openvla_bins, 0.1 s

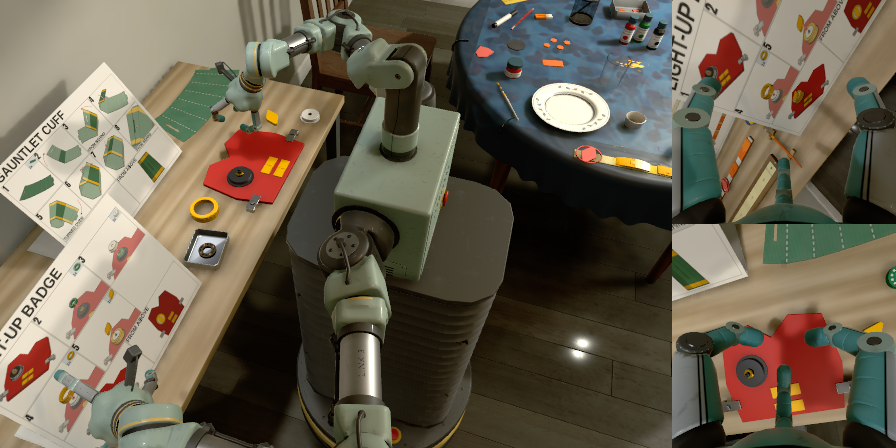R -270 -274 1451, -43 42 80, 83 -16 53, 50, tips 0 -33 134, 28 16 134, -29 16 134. L -382 293 912, -60 7 80, 73 -36 58, 142, tips 0 82 147, 71 -41 147, -71 -41 147. Base. Camera 1876, -1 -62 -78

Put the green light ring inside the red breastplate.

130 114 142 126 134 120 90 128 128 128 128 128 128 128 128 128 128 128 128 128 128 128 255 128 128 128 128 128 128 128 128 128 128 128 128
